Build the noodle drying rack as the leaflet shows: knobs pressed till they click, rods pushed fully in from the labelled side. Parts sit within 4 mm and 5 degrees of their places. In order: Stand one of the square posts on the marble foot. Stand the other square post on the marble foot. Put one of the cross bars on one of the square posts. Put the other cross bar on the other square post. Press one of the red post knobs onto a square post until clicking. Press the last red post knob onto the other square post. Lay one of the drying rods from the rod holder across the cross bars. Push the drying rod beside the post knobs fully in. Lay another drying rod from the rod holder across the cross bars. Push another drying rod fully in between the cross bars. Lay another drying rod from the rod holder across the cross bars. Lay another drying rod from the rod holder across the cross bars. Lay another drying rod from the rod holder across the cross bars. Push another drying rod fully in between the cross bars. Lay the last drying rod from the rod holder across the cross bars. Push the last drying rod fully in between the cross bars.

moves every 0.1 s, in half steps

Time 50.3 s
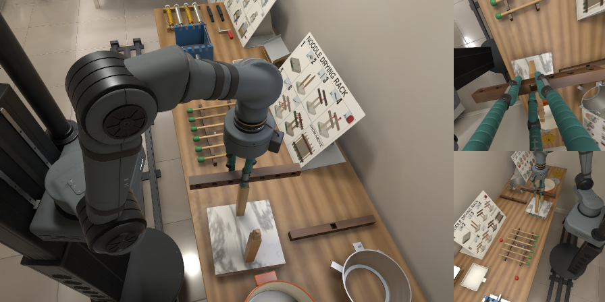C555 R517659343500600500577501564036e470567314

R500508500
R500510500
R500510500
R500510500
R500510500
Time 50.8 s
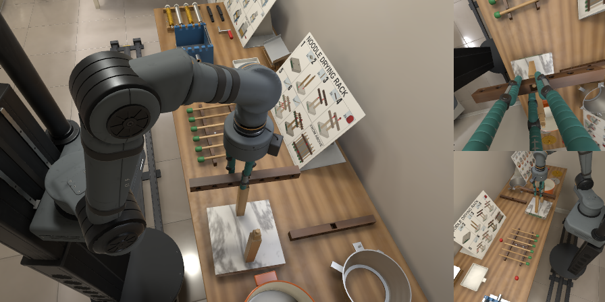C555 R517662343500600500577501564036e470567315

R500510500
R500508500
R500510500
R500510500
R500510500
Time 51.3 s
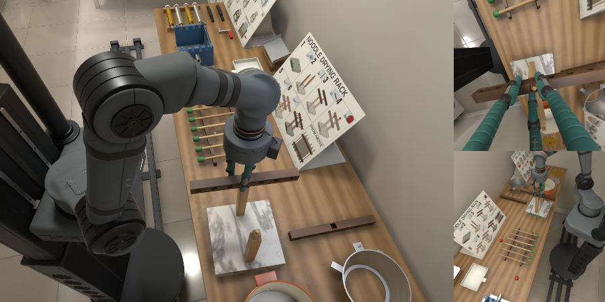C555 R517665343500600500577500564036e471567315

R500510500
R498510499
R500508500
R500508500
R498508499
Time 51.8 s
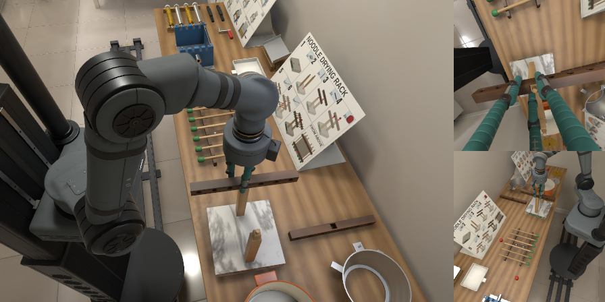C555 R517667343500600500577500564036e472568316

R500500500
hold
hold
hold
hold
hold
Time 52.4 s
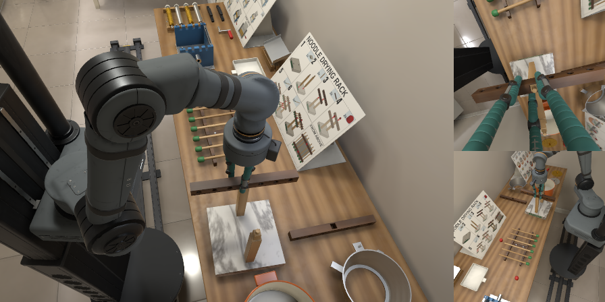C555 R517667343500600500577500564036e472568316

R500500500500500500518
R498500499
hold
hold
hold
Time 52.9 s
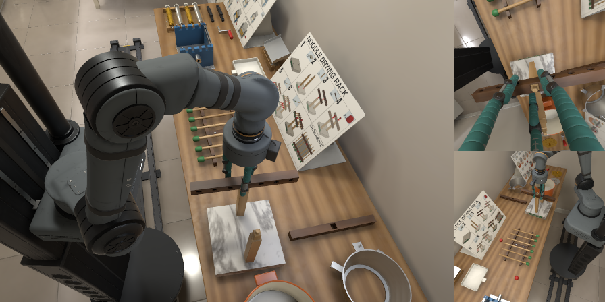C555 R517667343500600500577500564052e472568316

hold
hold
hold
hold
hold
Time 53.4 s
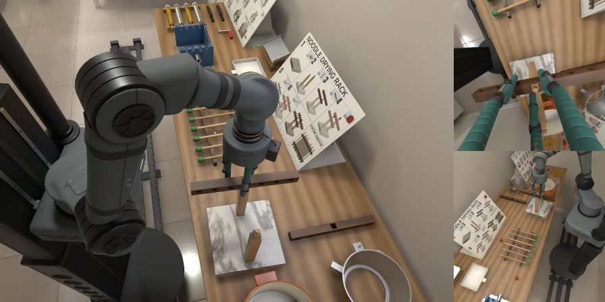C555 R517667343500600500577500564054e472568316

hold
hold
R500474500
R504448498
R524434485500498500500
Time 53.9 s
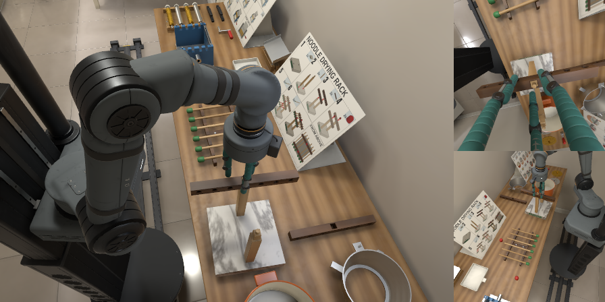C555 R517663343500600500577500564054e470567314

R547434468500496500500
R567446455500496500500
R582460450500494500500
R593482460
R597506474
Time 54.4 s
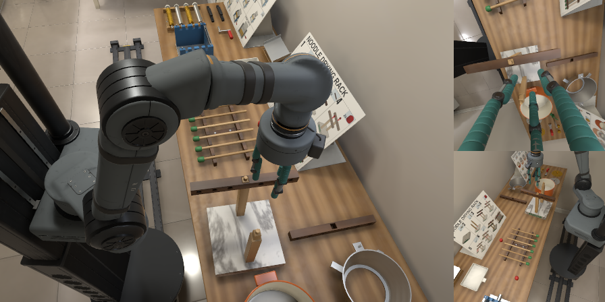C555 R533648333500600501574499567054e480569314

R592540490
R581566500
R573580504
R569584504
R568586505
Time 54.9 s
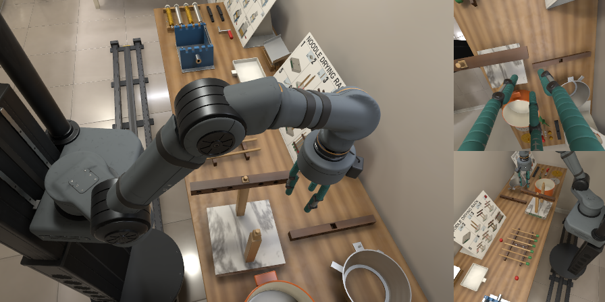C555 R557665331499600500574501567054e501580318

R568586505
R568586505
R566586504e562572511
R566586504
R566586504
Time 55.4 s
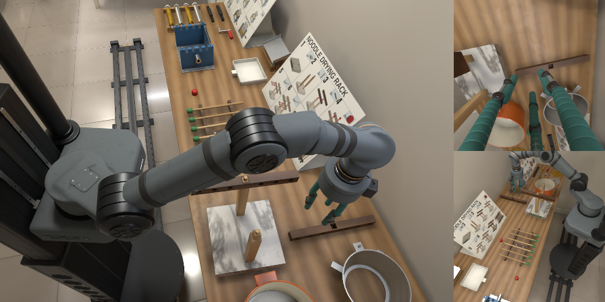C555 R574688332499600500574501567054e519599322

R563584505
R556578505
R540570504
R525560502
R513544499
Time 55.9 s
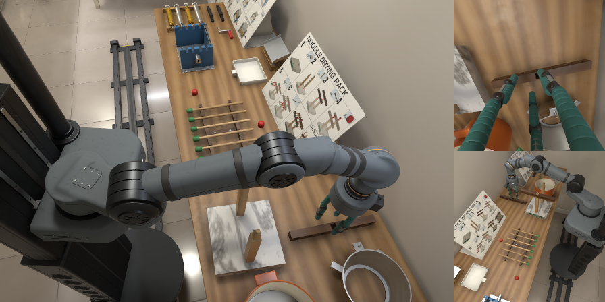C555 R586708333499600500574501567054e531618326

R506528499
R503514499
hold
hold
hold
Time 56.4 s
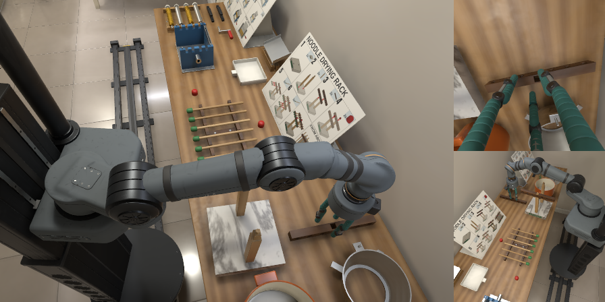C555 R587712333500600500574500567054e531620326

R500514500
R499528502
R499534502
R502532501
R500526500
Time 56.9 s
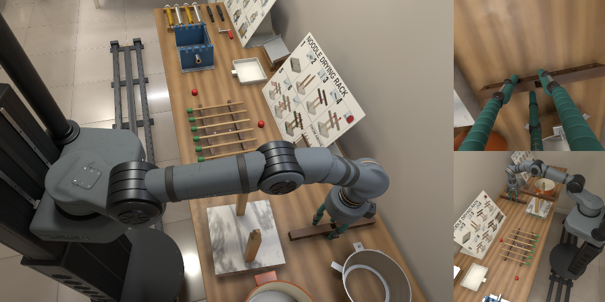C555 R587719333500600500574500567054e532624327

R500516500
R500508500
hold
hold
R500500500500500500460
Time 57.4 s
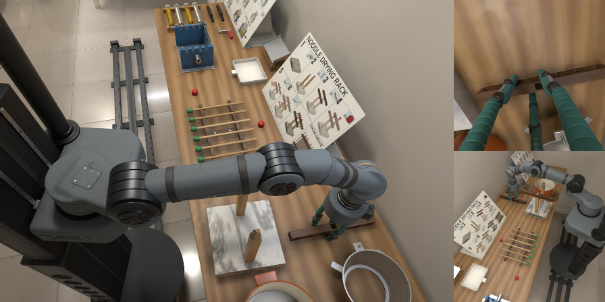C555 R587721333500600500574500567054e532626327

R500500500500500500460
R500500500500500500460
R500500500500500500460
R500500500500500500461
hold
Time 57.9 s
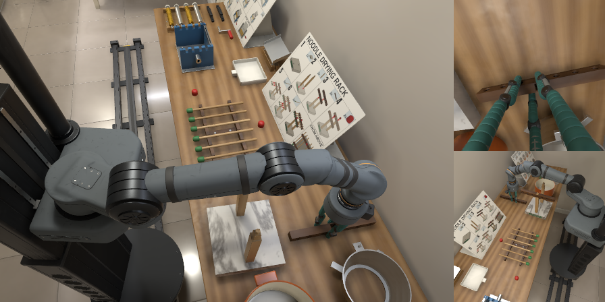C555 R587721333500600500574500567037e532626327

hold
hold
hold
hold
R498472499
R494444498
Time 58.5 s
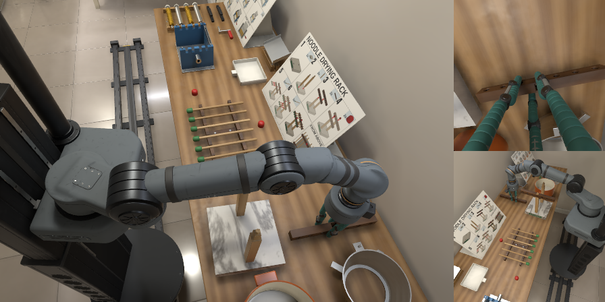C555 R587719333500600500574500567036e532624327

R476422497e475438487
R456412495
R439412492
R429416492
R426418493
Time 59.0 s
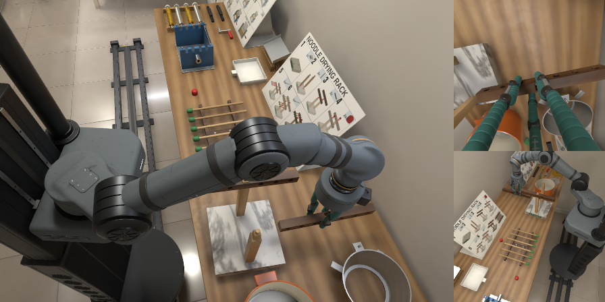C555 R575696332502600500574499567036e519602322

R424418492
R425418490
R427418489
R427422484
R425424480
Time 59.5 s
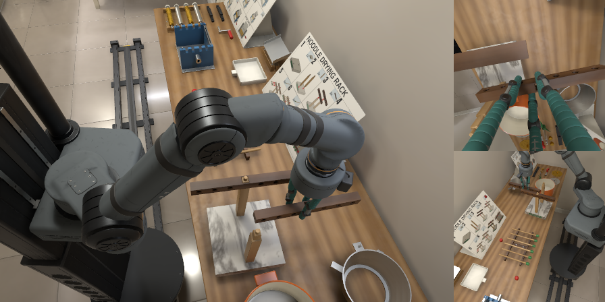C555 R553672329502600500574499567036e499582316

R425426473500502504500
R425428466
R423432460501504503500
R424438456
R426452448499502502500
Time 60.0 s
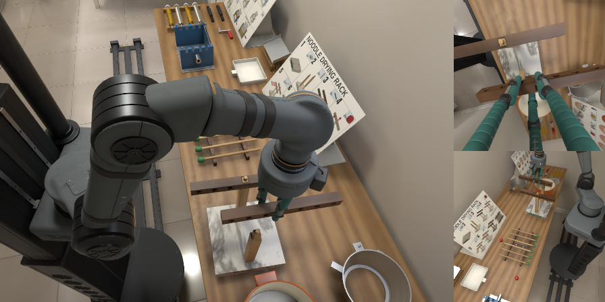C555 R532654319502600501576498565036e477569307

R431470444498502503500
R443492449500504504500
R458510461
R476520478
R491520492
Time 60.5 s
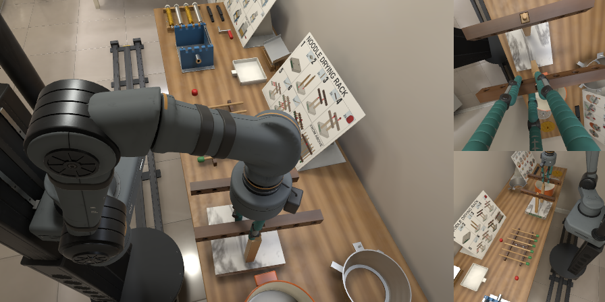C555 R520654309500600501577500564036e464566301

R499512497
R500504500
R500500500
hold
hold
R500502500
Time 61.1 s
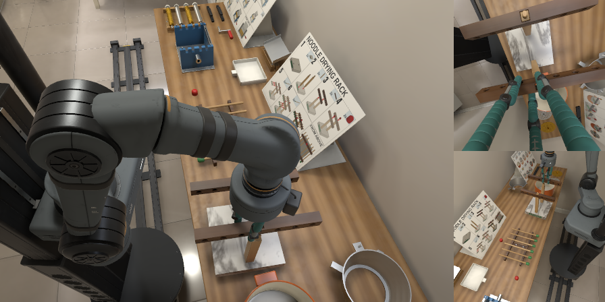C555 R520655308500600500577500564036e464566301

R499506497
R499510497499502497500
R499510497
R498508499
R500510500
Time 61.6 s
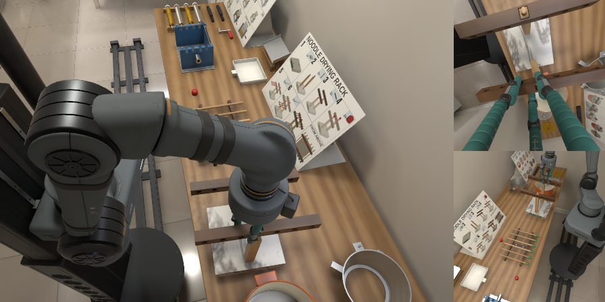C555 R520658308501600500578499563036e464566301

R501512498
R501510498
R500508500e503508495
R500510500
R498510499
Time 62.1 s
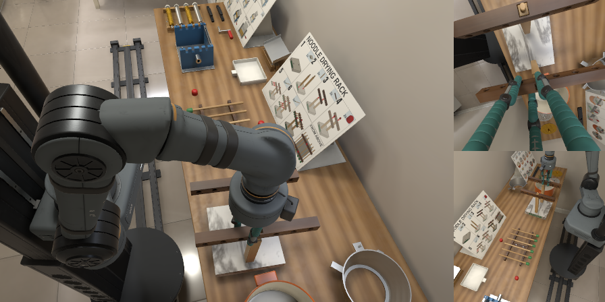C555 R520661308501600500578500563036e465567300

R500510500
R499510502
R500510500
R500510500
R500510500
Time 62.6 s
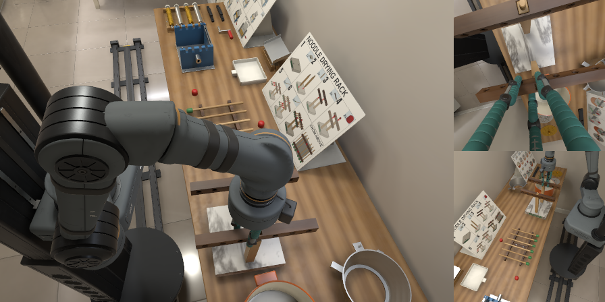C555 R520664308501600500578499563036e466567300

R500510500
R500510500
R500510500
R500510500
R500510500
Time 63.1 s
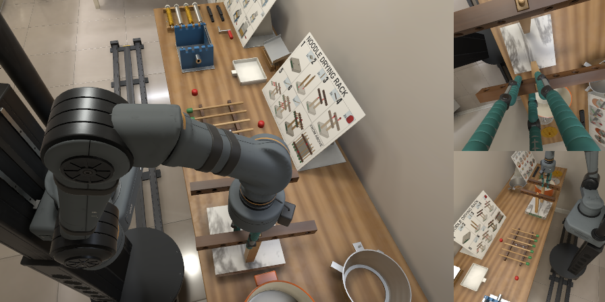C555 R520667308501600500578499563036e467568300

R500508500
R500500500
hold
hold
hold
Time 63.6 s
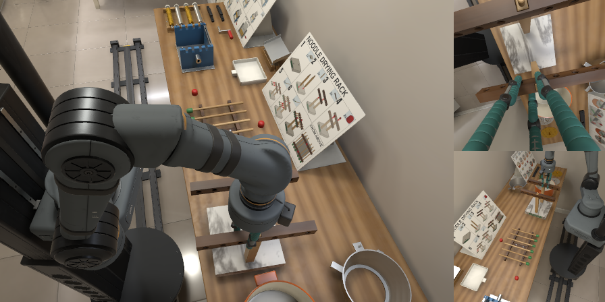C555 R520667308501600500578499563036e467568300

hold
hold
R500500500500500500518
hold
hold
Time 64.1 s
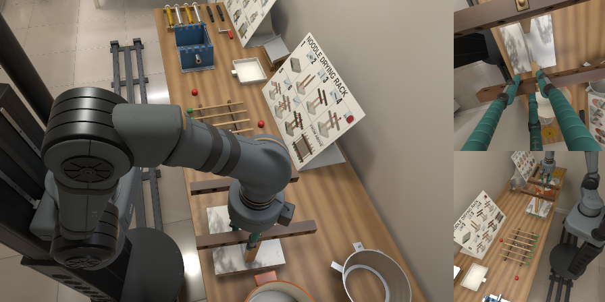C555 R520667308501600500578499563043e467568300

hold
hold
hold
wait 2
R500474500
R500450504500500500491
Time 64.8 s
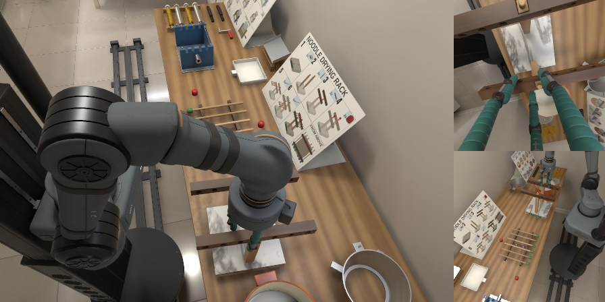C555 R520663308501600500578499563054e466568300

R502442530
R505450563499502502500
R510466587499504502500
R511480602499504502500
R511488605499506502500
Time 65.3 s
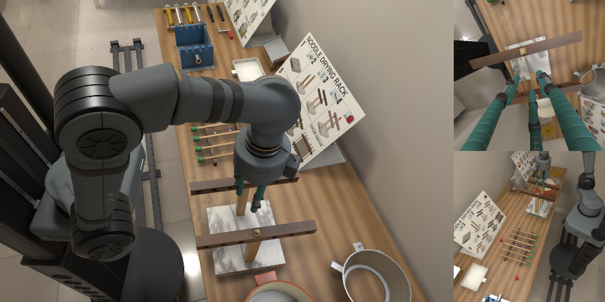C555 R522653328500600499579500561045e467566307

R511494605500506500500
R511504605502506501500
R512512603502506501500
R514520600500506500500
R517528599501504498500
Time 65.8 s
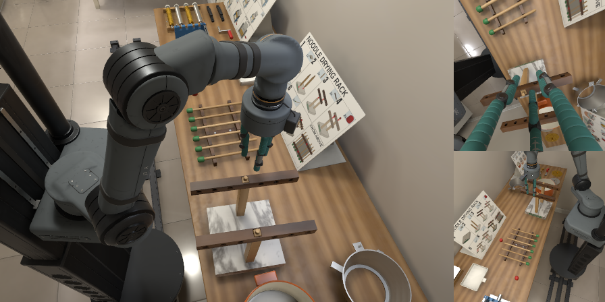C555 R526656356500600499583501556045e478569323

R517536596503504499500
R516542593503506499500
R517546592501506498500e537536564
R517548592501506498500
R517550592503506499500
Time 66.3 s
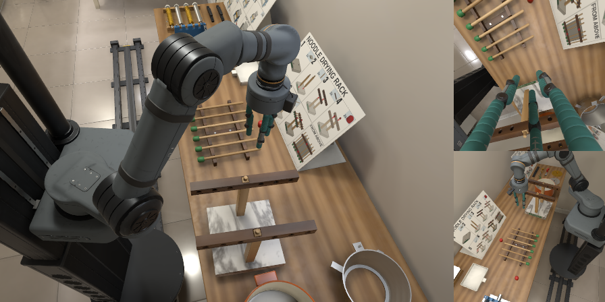C555 R531668382499600499586501551045e490577342

R518552590503506499500
R519554588501506498500
R518554587
R516556586502504497500
R517558585504504498500
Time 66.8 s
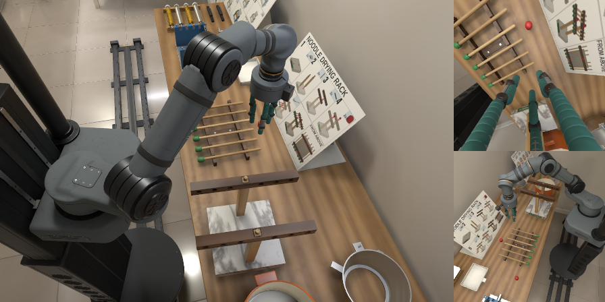C555 R536683406499600499588501547045e499590363

R517560585503504499500
R517560585501504498500
R519560586501504498500
R517560585504504498500
R517560577504504498500
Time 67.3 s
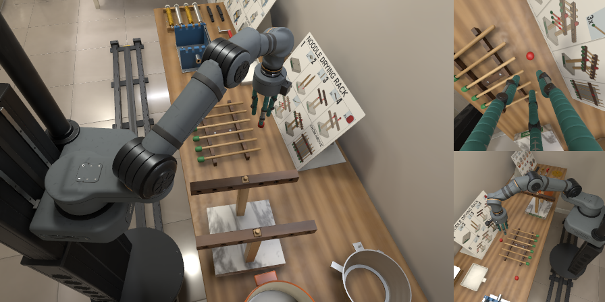C555 R540698427499600499590502544045e505607384

R516558567
R512554548502502497500
R508550529
R507538512
R505526503
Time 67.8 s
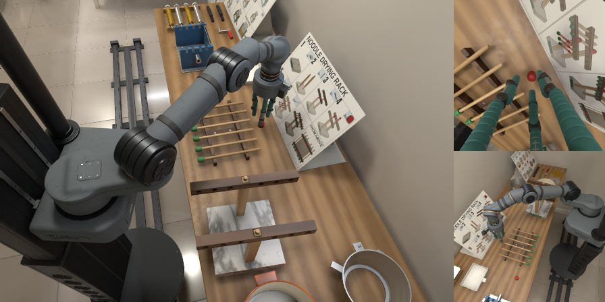C555 R542712439499600499591501542045e507621395

R503514502
R502504501
R501500498500500500500
hold
hold
hold
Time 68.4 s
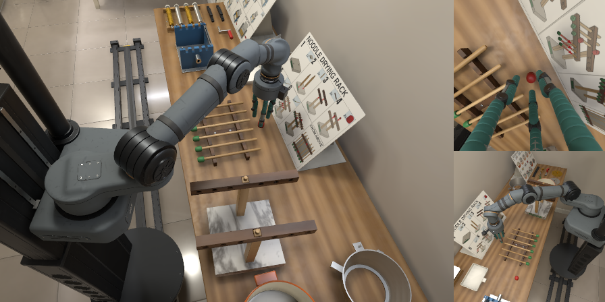C555 R542714439500600500591500542045e507622395

R500510496
R502522489
R501530491
R500532496
R500526500
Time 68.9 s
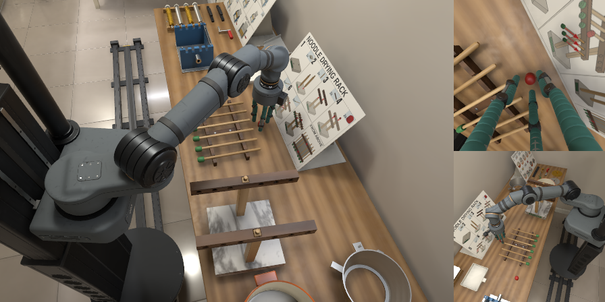C555 R542720437500600500591501542045e508625395

R500518500
hold
R500504500
hold
R500504500500500500460
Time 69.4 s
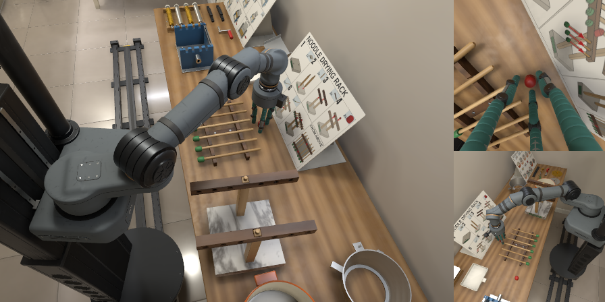C555 R543722437500600500591500542045e508627395

R500504500499500502460
R498504499499500502490
R497504498499500502461
hold
hold
